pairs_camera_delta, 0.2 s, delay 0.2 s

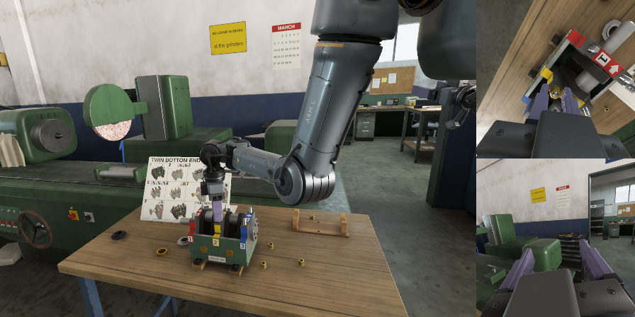R 644 -239 843, -15 -45 88, 98 -18 8, 80. L -67 182 808, 5 96 27, -17 -26 95, 25. Base. Camera 1370, -5 -96 -28

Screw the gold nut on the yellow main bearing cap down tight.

R: position x=+0 y=+0 z=+0 | L: position x=+0 y=+1 z=+1 rotation rx=-0.9 ry=-18.3 rz=-5.2
